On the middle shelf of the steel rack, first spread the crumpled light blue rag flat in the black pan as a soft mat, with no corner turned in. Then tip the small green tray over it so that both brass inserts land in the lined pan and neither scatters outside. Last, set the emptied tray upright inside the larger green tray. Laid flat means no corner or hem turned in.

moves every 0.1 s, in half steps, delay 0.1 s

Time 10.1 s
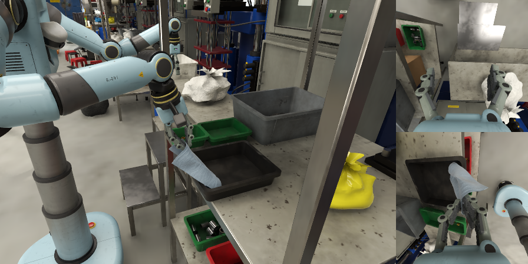C527 R492588399529595514412532466003e414536341 L470581580500600500462500593104e400551552

R494530503
R496512502
hold
hold
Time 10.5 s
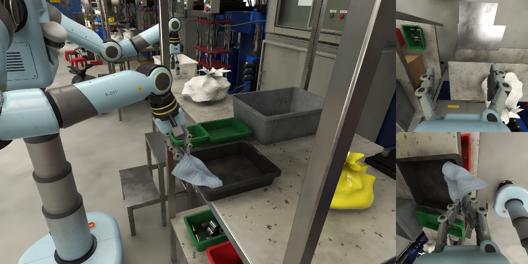C527 R491594399528595515412532466003e412542342 L470581580500600500462500593104e400551552

hold
R500500500
hold
hold
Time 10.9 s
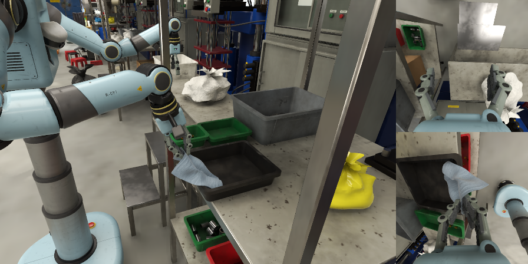C527 R491594399528595515412532466003e412542343 L470581580500600500462500593104e400551552

hold
hold
R496488500
R490474503498500500500
R485450508496500500500
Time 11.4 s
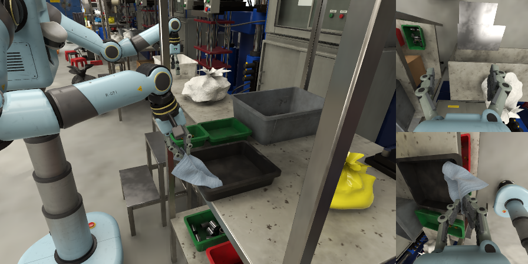C527 R491594399528595515411532466003e412542342 L470581580500600500462500593104e400551552

R479430511494500503500
R475414511492500503500
R473410509493500505500
R470412506493500507500
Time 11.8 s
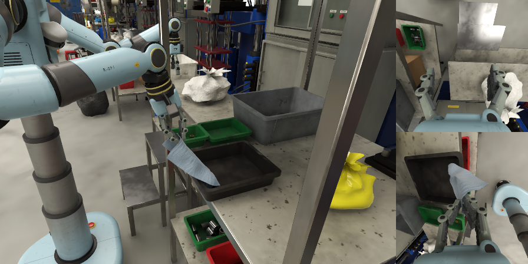C527 R487581401528595511411530465003e415531339 L470581580500600500462500593104e400551552

R470416502493500509500
R474424499493500507500
R478436499493500507500
R484456498495500505500
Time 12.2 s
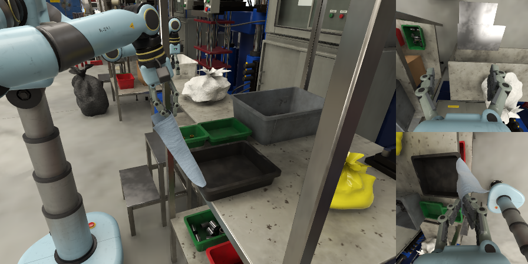C527 R482564402524597506410524464002e418520338 L470581580500600500462500593104e400551552

R490474499497500504500
R494488499
hold
hold
